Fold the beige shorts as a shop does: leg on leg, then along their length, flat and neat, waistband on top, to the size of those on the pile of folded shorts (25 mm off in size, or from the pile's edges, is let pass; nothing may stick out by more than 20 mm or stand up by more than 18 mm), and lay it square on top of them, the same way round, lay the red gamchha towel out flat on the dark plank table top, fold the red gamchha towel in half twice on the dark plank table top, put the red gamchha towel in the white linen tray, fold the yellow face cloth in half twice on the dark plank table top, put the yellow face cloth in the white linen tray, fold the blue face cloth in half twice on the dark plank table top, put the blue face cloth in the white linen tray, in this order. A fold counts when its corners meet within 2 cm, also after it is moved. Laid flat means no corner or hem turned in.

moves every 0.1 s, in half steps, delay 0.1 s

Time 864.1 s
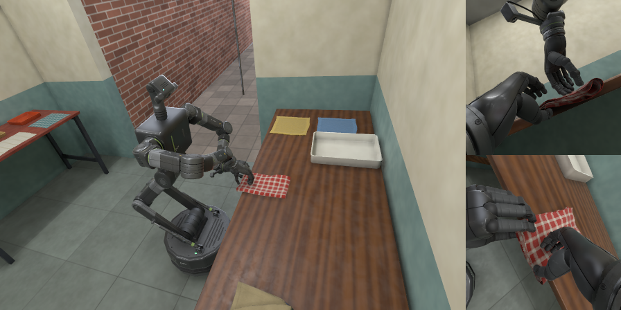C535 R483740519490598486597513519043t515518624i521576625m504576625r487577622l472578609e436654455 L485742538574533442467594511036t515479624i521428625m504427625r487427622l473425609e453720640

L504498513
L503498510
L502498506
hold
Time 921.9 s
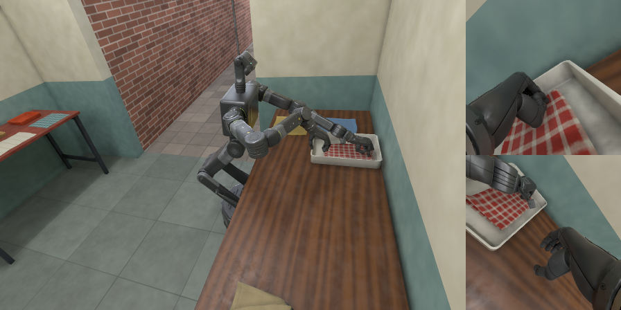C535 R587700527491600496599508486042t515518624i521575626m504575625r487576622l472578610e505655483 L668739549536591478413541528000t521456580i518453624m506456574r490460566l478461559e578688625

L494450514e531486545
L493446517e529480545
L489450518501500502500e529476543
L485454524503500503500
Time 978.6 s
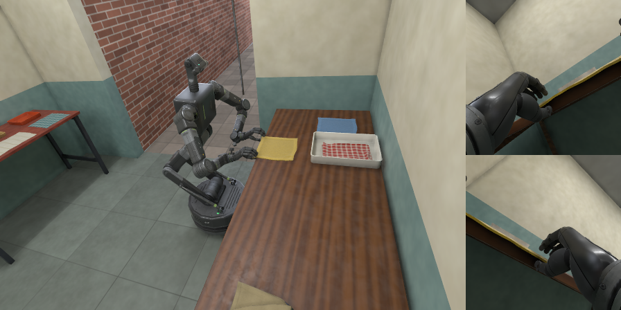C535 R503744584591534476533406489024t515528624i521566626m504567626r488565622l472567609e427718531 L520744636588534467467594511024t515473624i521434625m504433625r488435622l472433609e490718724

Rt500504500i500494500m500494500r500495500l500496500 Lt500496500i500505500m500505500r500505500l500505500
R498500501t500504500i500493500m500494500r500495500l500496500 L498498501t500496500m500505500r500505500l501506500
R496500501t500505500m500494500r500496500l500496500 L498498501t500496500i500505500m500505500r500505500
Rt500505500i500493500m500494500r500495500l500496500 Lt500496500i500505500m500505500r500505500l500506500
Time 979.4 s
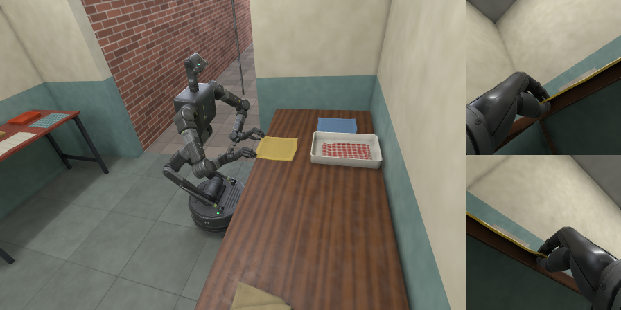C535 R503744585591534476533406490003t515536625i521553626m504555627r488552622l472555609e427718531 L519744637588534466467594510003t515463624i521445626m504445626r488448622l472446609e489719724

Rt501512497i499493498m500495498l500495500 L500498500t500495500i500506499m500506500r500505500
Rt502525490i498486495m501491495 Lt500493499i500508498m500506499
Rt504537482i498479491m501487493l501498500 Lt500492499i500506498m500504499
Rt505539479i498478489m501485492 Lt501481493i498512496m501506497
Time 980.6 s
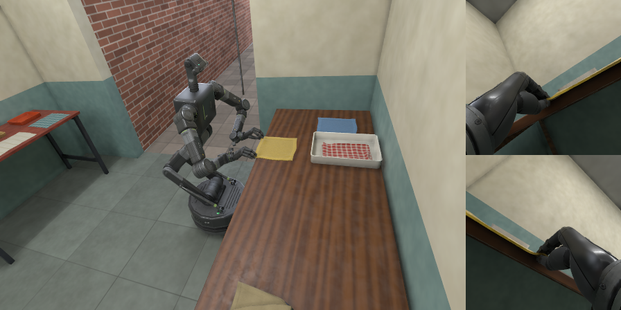C535 R503744585591534476532406490000t516539625i522552626m504555627r488547622l473549609e427718531 L519744637588534466467594510000t516457624i522449626m505451626r488454622l472451609e489719724

Lm500510494
hold
hold
hold
R502494499 L504492499
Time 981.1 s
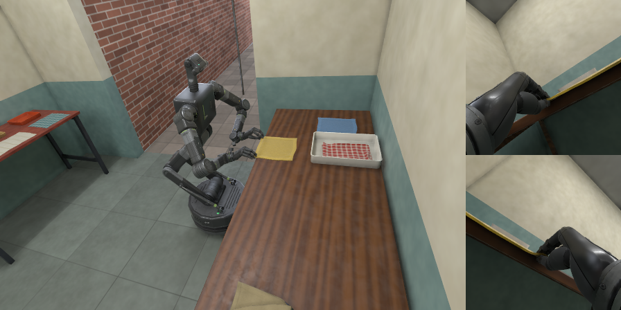C535 R503744585591534476532406490000t516539625i522552626m504554627r488547622l473549609e427718531 L519744637588534466467594510000t516457624i522448626m502452625r488454622l472451609e489719724

R504484499503500503500 L508480498501502502500
R509472495504502507500i496478490 L511468496501502504500
R513462494505502509500 L516460497502500508500
R519458494504500511500 L519456494504500511500e520476508
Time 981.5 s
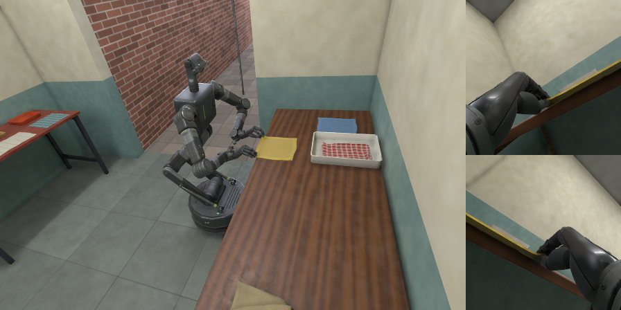C535 R504740584590537476535407488000t516540625i522551626m504552626r488547622l473549609e427717530 L521740636587536466466593511000t516457624i522448626m502453625r488454622l472451609e490717726

R523458493504500513500t504537480i496478489e513472481 L523456493504500511500e523472507
R527460491505500515500 L527460491505500515500
R530460488506500517500 L529462491506500517500
R530466490506500517500 L531466492506500519500
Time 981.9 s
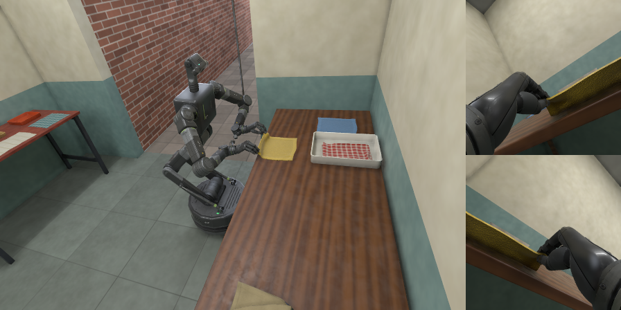C535 R508733583586546477544411485000t515540625i522552626m504552626r488547622l473549609e429712526 L525732635583545467457589514000t516457624i522448626m502453625r488454622l472451609e494712727

R529466491506500517500t504537481 L529468491506500517500
R527470491506500517500 L527470491506500517500
R525472492506500517500 L525470492506500517500
R525474492506500517500 L525472492506500517500
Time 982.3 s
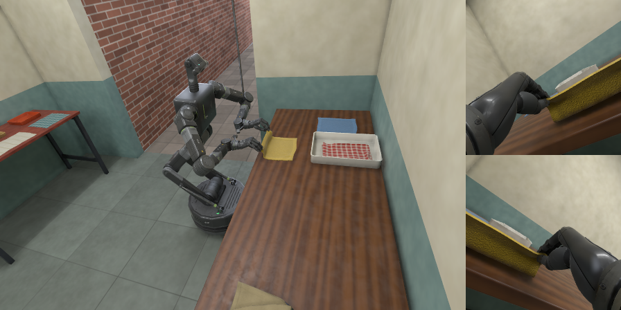C535 R514727581580557479554418482000t516541625i522552626m504552626r488547622l473549609e431707524 L531727633577556469447583518000t516456624i522448626m502453625r488454622l472451609e497707728

R525474492506500517500e520470489 L525474492506500517500
R527476491506500517500 L527476491505500515500
R527478491505500515500 L525480492505500515500e521472493
R525480492505500515500 L525482492506500517500
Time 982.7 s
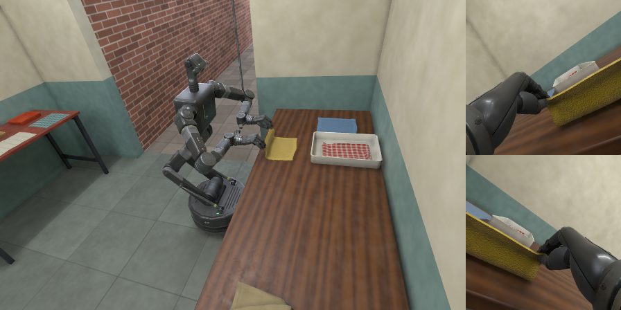C535 R519723579573566482563425479000t516541625i522552626m504552626r488547622l473549609e434702522 L536723631570565471438576520000t516456624i522448626m502453625r488454622l472451609e501702728

R525482492505500515500 L525482492506500517500
R525484492506500517500 L525482492506500517500
R525484492506500517500 L525484492505500515500
R525484492506500517500 L525486492505500515500
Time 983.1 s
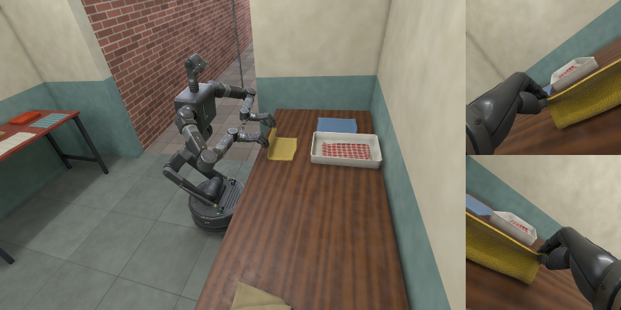C535 R524720578565575484571434477000t516541625i522552626m504552626r488547622l473549609e437698521 L541720630562574474429567523000t516456624i522448626m502453625r488454622l472451609e504697727

R523488493505500515500 L523488493505500515500
R519490494504500513500 L519490494504500513500
R511492496503500510500 L513492496503500510500
R506494498 L506494498502500506500
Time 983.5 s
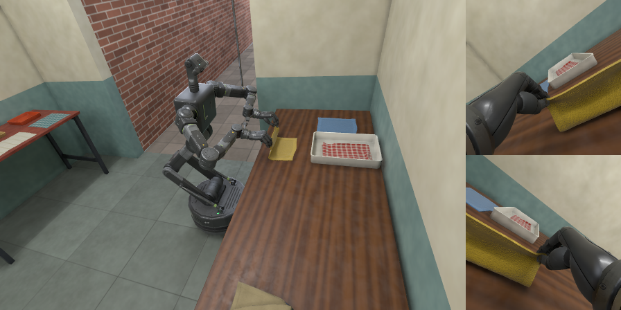C535 R528719576557581487577442475000t516541625i522552626m504552626r488547622l473549609e440694521 L545718628554580476423559525000t516456624i522448626m502453625r488454622l472451609e507694726

hold
hold
hold
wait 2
R504498499501500504500 L504500501501498504500
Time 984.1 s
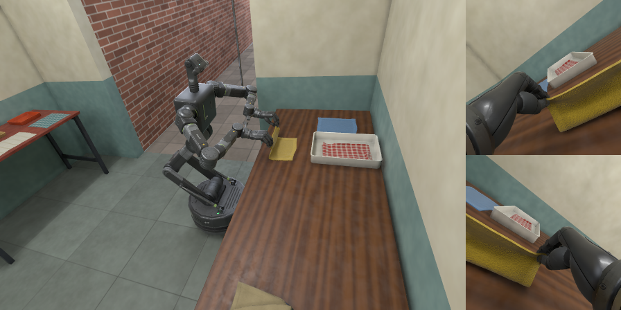C535 R529718576556582487578443474000t516541625i522552626m504552626r488547622l473549609e441694521 L545718628553582477422558525000t516456624i522448626m502453625r488454622l472451609e507693725

R508500498502500508500e508486498 L510500499502498508500
R515500495503500510500 L517500494506500511500
R520502491504500513500 L519502494506500513500
R522502491505500515500 L521504493505500515500
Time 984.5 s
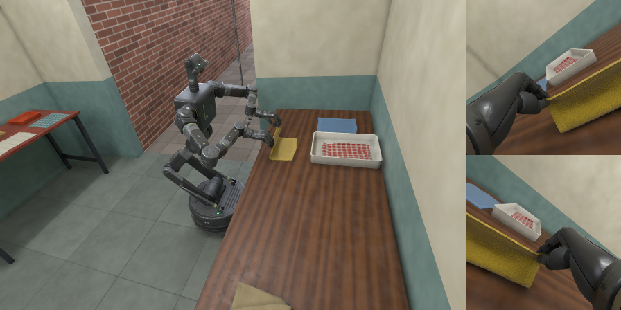C535 R531719576551585489581447473000t516541625i522552626m504552626r488547622l473549609e442692521 L548719628549585479419553526000t516456624i522448626m502453625r488454622l472451609e508692724

R523502493505498515500 L521504493505498515500e513482487
R521504493505498515500 L521504493505500515500
R521504493505500515500 L521506493505500515500
R521506493505500515500 L523506493505500515500
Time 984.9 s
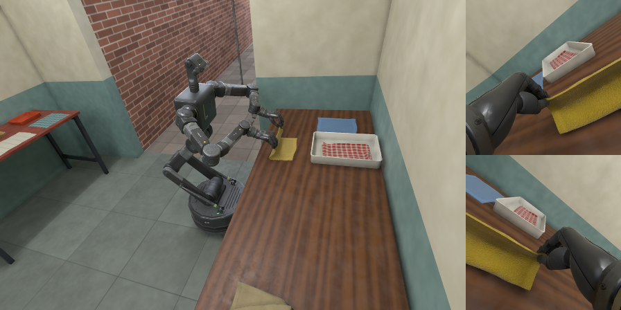C535 R535721574542590492586457472000t516541625i522552626m504552626r488547622l473549609e445689521 L552720626539590482414543528000t516456624i522448626m502453624r488454622l472451609e510689722

R521506493505500515500 L521508493505500515500
R521508493505500515500 L521510493505500515500
R521510493505500515500 L519512494506500517500
R519514494505500515500 L520512496505500515500
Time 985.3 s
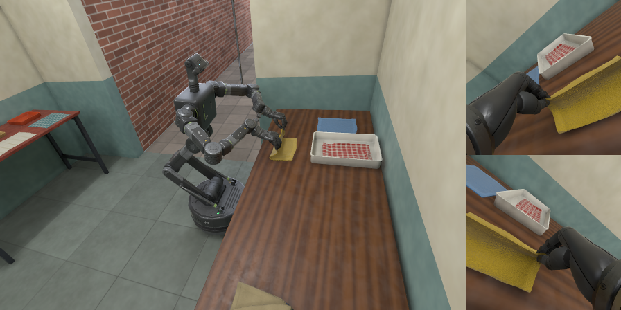C535 R539723573532595495590468471000t516541625i522552626m504552626r488547622l473549609e448687522 L556723625529594485410533529000t516456624i522448626m502453625r488454622l472451609e512687719

R519514494505500515500e518488509 L519512494505500515500
R519514494505500515500 L519514494505500515500
R519516494505500515500 L519516494505500515500
R519518494505500515500 L519518494505500515500
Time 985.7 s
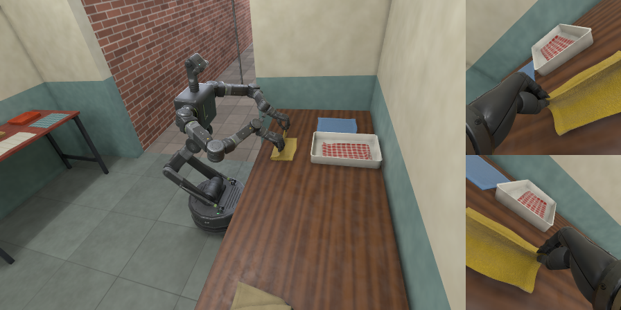C535 R543726572522598498593479470000t516541625i522552626m504551626r488547622l473549609e451686524 L560726624519598489407521530000t516456624i522448626m502453625r488454622l472451609e513686716

R519516494505500515500 L519516494505500515500
R519516494505500515500 L519514494505500515500
R518516492505500515500 L519516494505500515500
R517516494505500515500 L519516494507500515500
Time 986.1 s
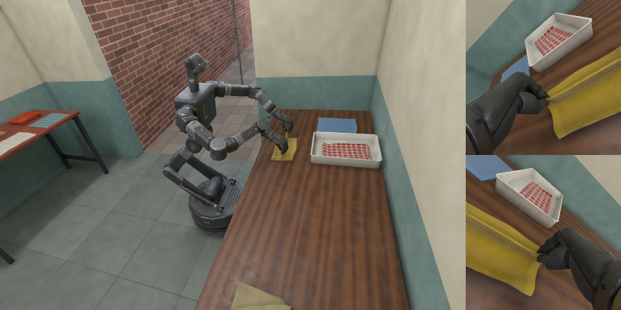C535 R547730570511599502595490470000t516541625i522552626m504551626r488547622l473549609e455685527 L564730622508599492405510531000t516455624i522448626m502453625r488454622l472451609e514685711

R517516494505500515500 L517518494505500515500e508490472
R517516494505500515500 L517516494505498515500
R517516493504500513500 L518516496505500515500
R515518495505500515500 L516518497505500515500
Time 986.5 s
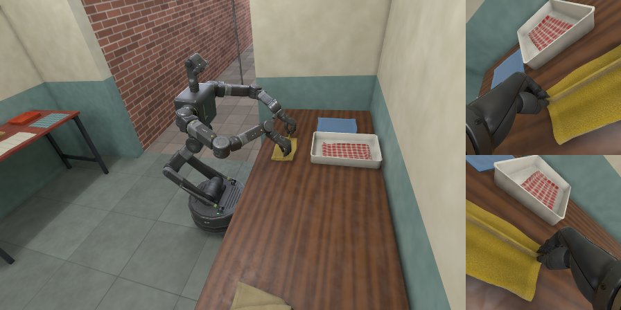C535 R550734569500600506595501470000t516541625i522552626m504551626r488547622l473549609e459685530 L567734621498600496405499530000t516455624i522448626m502453625r488454622l472451609e516684706

R513518496505500515500 L513518496504500513500
R510514497504500511500 L510514497504500511500
R506510498502500508500 L506510498503500510500
R502504499 L502504499
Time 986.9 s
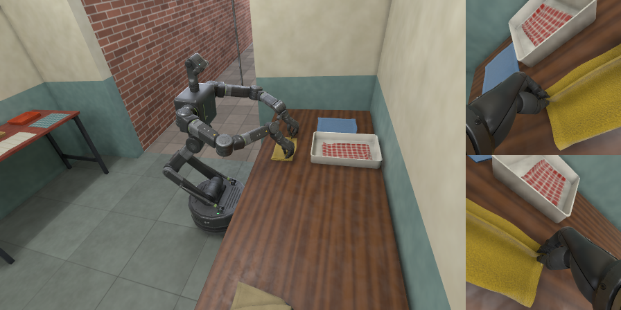C535 R553737568491599509595511470000t516541625i522553626m504551626r488547622l473549609e462685534 L570738620488599498405489531000t516455624i522448626m502453625r488454622l472451609e517684701

hold
L498498501
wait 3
R497500499
hold
hold
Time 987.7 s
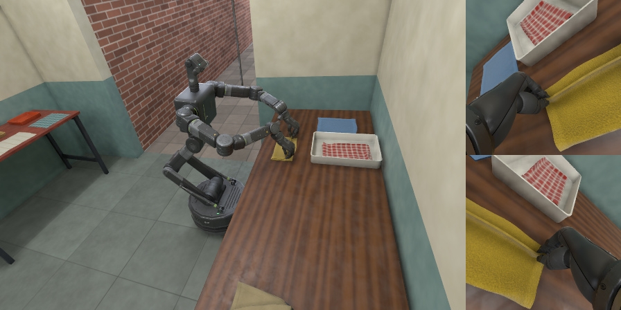C535 R553738568490599509595512470000t516541625i522553626m504551626r488547622l473549609e463685535 L570738620487599499406488530000t516455624i522448626m502453625r488454622l472451609e517684700

hold
Rt503533483i497479490m501489494r500501500l500501500 Lt503471485i497521491m503507496r500499500l500499500
R500498500499500503500t501520492i498487495m500494497r500503500l500503500 Lt502483493i498513495m502503498r500497500l500497500
Rt500501498i499501498m500504499r500509500l499507500 L500500500t500502499i500498499m501493500r500494499l500493500
R502498499t499499499i499501499m499502499r500506500l500505500 L502500499t499504500m499495500r500494500l499495500
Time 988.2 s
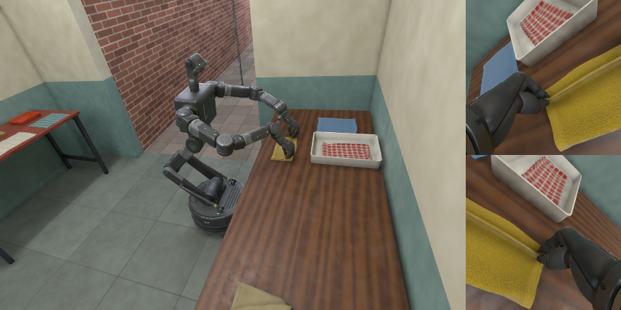C535 R553738568489599509594513470000t516541625i522553627m504552626r488549622l473551609e463685535 L570738620487599499405488530000t516455624i522447626m504452625r488452622l472449609e517684700

R504498499t499493500i498508500m500507500r500507500l500508500 L504500499t498509500i498494498m500490500r500492500l500492500
R506498498499502498500t500495501i499502499m500504500r500503500l500505500 L504498499t500503500i498496498m500496500r500496500l501497500
R506498500t500491500i499506498m500508500r500508500l500507500 L506496498t500508500i499491496m500493500r500493500l501494500
R506498500t500497500i500500499m500502500r500503500l500503500 L506496498t500503500i500496499m500498500r500496500
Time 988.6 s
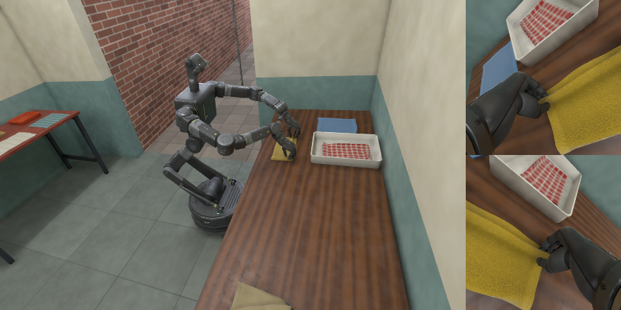C535 R554738568490599508594512469008t515536625i521559626m504558625r488557622l472559609e464685536 L571739620487599499406488530005t515463624i520443625m504442625r488444621l472442609e517684699

R506498498t500494500i500506500m500506500r500507500l500507500 L508496498t500507500i501493501m500493500r500492500l500491500
R508496498t500497500i501503501m500503500r500504500l500505500 L508498498t500504500i501497502m500496500l500494500
R510496497t500494500i500506500m500506500r500507500l500507500 L510496497t500506500i500494501m500494500r500493500l500493500
R510496497t500498500i500502500m500502500r500502500l500502500 L509496495t500503500i500498500m500497500r500497500l500497500
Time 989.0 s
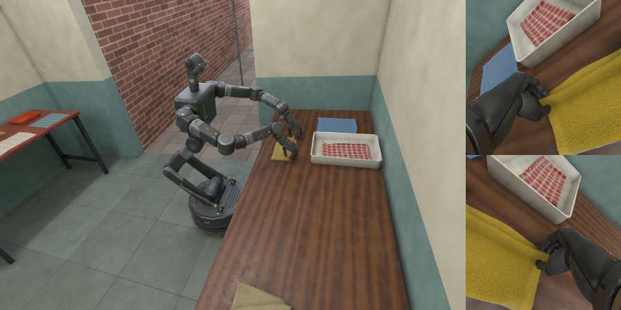C535 R556738567490599508594512469020t515530624i521564625m504564625r488564622l472566609e465685537 L573738620487599499406488530019t515470624i521436625m504436625r488436621l473433609e517684697

R510498497t500495500i500505500m500505500r500505500l500505500 L510496497t501505500i500495500m500495500r500495500l500495500
R508498498t500498500i500502500m500502500r500502500l500502500 L508498498t501503500i500498500m500498500r500498500l500498500
R506496498t500494500i500506500m500505500r500506500l500506500 L506496498t500506500i500495500m500495500r500495500l500495500
R504494499t500498500i500502500m500502500r500502500l500502500 L504494499t500503500i500497500m500497500r500497500l500497500
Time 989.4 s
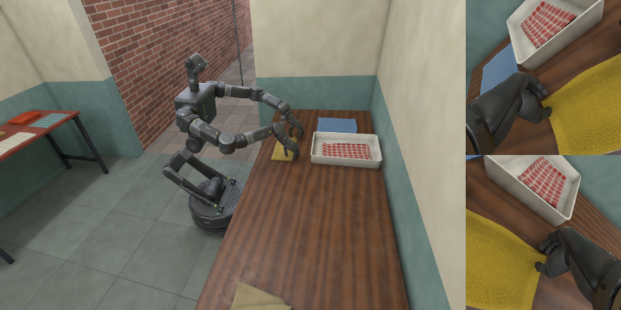C535 R558738567490599508594512469028t515525624i521568625m504569625r488569622l472571609e466684539 L575738619487599499406488530028t515475624i521431625m504431625r488431621l472429609e517684695

R504486499t500494500i500506500m500505500r500506500l500506500 L502486499t500505500i500495500m500494500r500494500l500495500
R502478499499500498500t501498500i500502500m500502500r500502500l500502500e504486499 L502478499499500498500t500503500i500497500m500497500r500497500l500497500
R498472501499500496500t501494500i500505500m500505500r500505500l500505500 L498472501499500496500t500505500i500495500m500495500r500495500l500495500
R494470502499500496500t500498500i500502500m500502500r500502500l500502500 L496470501498500494500t500503500i500498500m500498500r500498500l500497500
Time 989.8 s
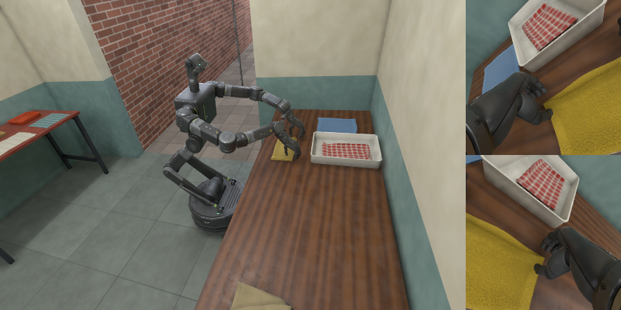C535 R559736566490599508594512469038t515521624i521574625m504573625r488574622l472576609e467683539 L576736618487599499405488530039t515480624i521426625m504426625r488425621l472423610e517683695

R492466502499500496500t500495500i500505500m500505500r500505500l500505500 L492466502t500505500i500496500m500496500r500496500l500496500
R490464503498500494500t500498500i500502500m500502500r500502500l501502500 L490464503499500496500t500503500m500498500r500498500
R489466504t500496500i500503500m500504500r500503500l501503500 L489468504499500496500t500503500i500497500m500497500r500497500l500497500
R490474503 L489474504
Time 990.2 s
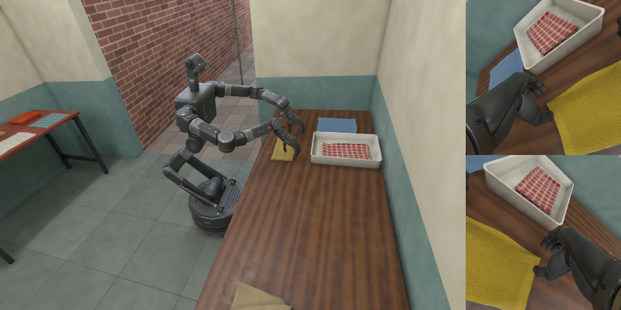C535 R558730567494600507595508469047t515516624i521578625m504578625r488578622l472581609e466681537 L575730619490600498405492530048t515485624i521422625m504422625r488421621l472419610e518681697

R494484502499500498500 L493484504
R496494501
hold
hold
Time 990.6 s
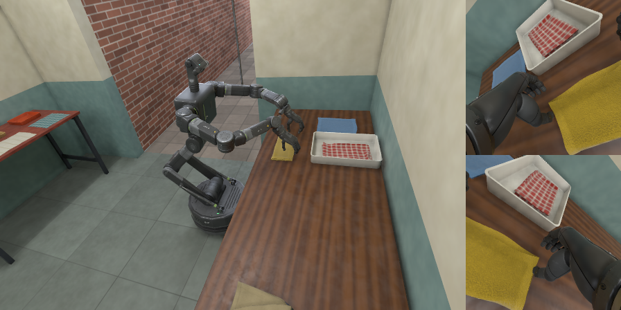C535 R557727567495600507595507469051t515514624i521579625m504580625r488580622l473582609e465680535 L574727619491600497405492531050t515486624i521421625m504420625r488420621l472418610e518680699

R496498506500494500500t500499500i500501500r500501500l500501500 L494496508499500498500
R495498510499490498500t500498500i500502500m500502500r500502500l500502500 L488492516499500496500
R493498517497484497500 L485490530498500494500e498494539
R492496521497478497500t500498500i500502500r500502500l500502500 L481488538498500494500l500501500
R493496525497476497500t500498500i500502500m500501500r500502500 L477488541498500492500
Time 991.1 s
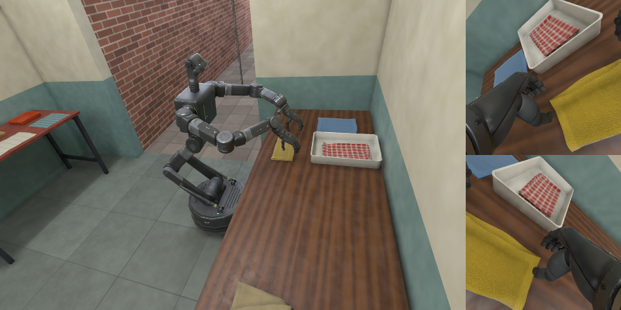C535 R557727568495600506596506474054t515513624i521581625m504582625r488581622l473584609e464680535 L572726622493600497405495531050t515486624i521421625m504420625r488420621l472418610e517680703

R493498525499476496500t500498500i500502500m500502500r500503500l500502500 L475490540498500492500
R493498525499476496500t500498500i500502500 L473490540498500492500
R493498523497474497500t500498500i500502500m500502500r500502500l500502500 L475490540498500492500t500499500r500501500
R493496525496474495500t500498500i500502500m500502500e499496498 L472492536498502492500m500501500
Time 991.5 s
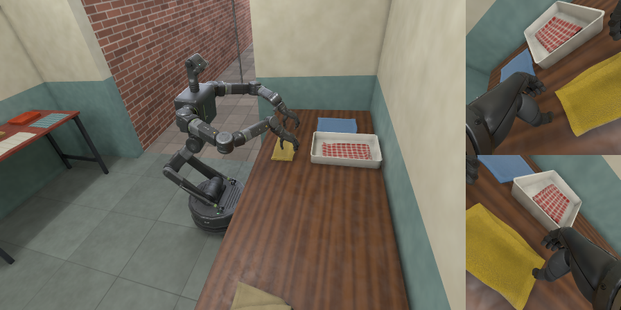C535 R556727573497600503600504491058t515510624i521583625m504583625r487584622l473586609e464681534 L568725630499600495405500530050t515486624i521421625m504420625r488420621l472419610e515680714

R493498525497476497500t500498500i500502500m500502500r500502500l500502500 L472494536498502492500
R495498525499476496500t500498500i500502500m500502500 L469496535498500494500
R495498525499476498500t500498500i500502500m501502500r500502500l500501500 L469496535498500492500
R495498525499476498500t500498500i500502500r500502500l500501500 L468496531498500492500i500501500
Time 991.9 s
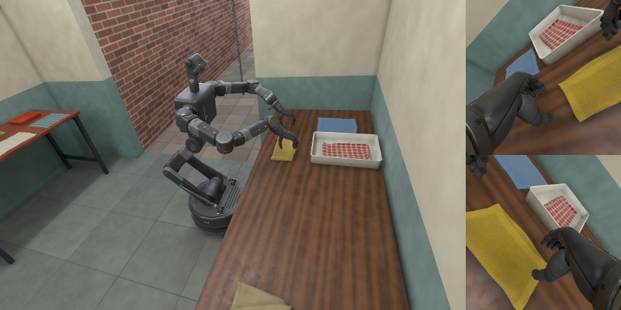C535 R555727578499600501600501508063t515508624i521586625m503586625r487586622l472589609e464680534 L563724637504600493405506531049t515485624i521421625m504421625r488421621l472419610e512680723

R495498525497476499500t500497500i500502500m500502500r500502500l500502499 L469498529498500492500
R496500527497474497500i500502500m500502500r500502500 L467498529498500492500
R496502527497474497500t500498500i500502500m500503500r500502500l500502499 L467500529498500492500l500501500
R496504527497474499500 L467502528498500492500m500501500
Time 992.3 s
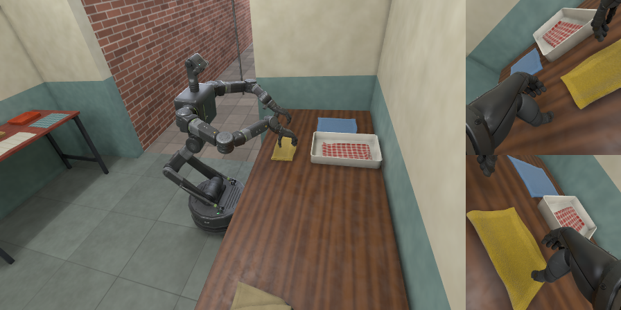C535 R554727583500600499597500525068t515505624i521588625m504588625r487589622l473588609e464681535 L558724643509599491406512531049t515485624i521421625m504421625r488421621l472419610e508681732

R497506528497474499500t500498500i500502500m500502500r500502500l499505498 L467502528498500492500e478496536
R497508528497474499500 L464504526498500492500
R496510527497474499500t500497500i500502500m500502500r500503500l499506498 L462504527497500490500t500499500r500501500
R498512526497474499500 L460506526497500490500i500501500
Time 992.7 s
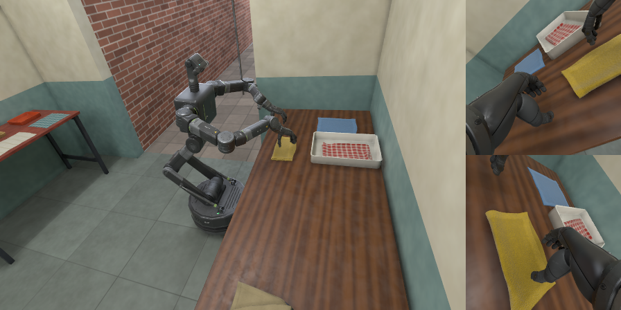C535 R554729589501600497591500542072t515504624i521590625m504590625r487591622l473589609e466682537 L552724649515598490406518530048t515485624i521421625m504422625r488421621l472419610e503681739

R497514524497476499500t500498500i500502500m500502500 L458504526497500490500
R496514520497478499500l500502499 L458506526497500490500
R497516518500478500500t500498500i500502500m500502500r500501500l500502499 L454508527497500490500
R499522515500480500500 L450508527496500489500
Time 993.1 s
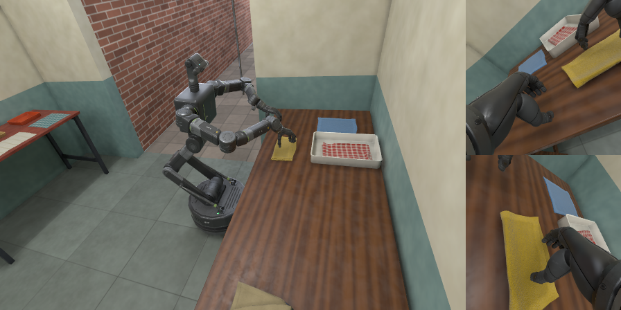C535 R554732593502600496583500556076t515501624i521592625m504592625r487593622l472593608e467684540 L544726654522597487408525530047t515485624i521422625m504422625r488421621l472419610e497682746

R497528511500484500500r500502500 L445510526496500489500
R496530508499488498500e502510508 L450510522496500489500
R497524505500492500500 L461508515499500492500
R498514501500496500500 L475504508500500494500
